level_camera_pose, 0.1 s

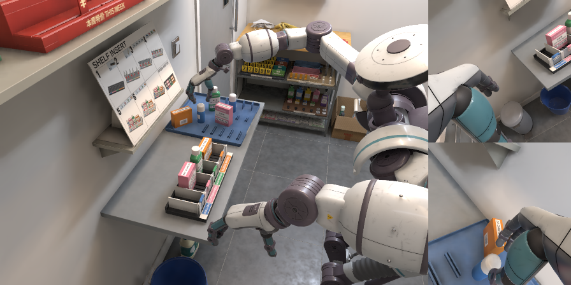R -67 831 1454, 0 100 -1, -99 0 -13, 46, tips 21 25 153, 30 91 155, 5 91 155. L 75 710 512, 0 100 0, 95 0 -33, 119, tips 22 14 152, 30 -130 154, 6 -130 154. Base. Camera 972, 0 61 80, 100 0 0
R483708614500600499401500487046t500500500i500500500m500500500 L519677378500600500595500467119t500500500i500500500m500500500 B500500500

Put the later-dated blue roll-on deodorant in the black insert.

R483709613500600500401500486046 L519678378
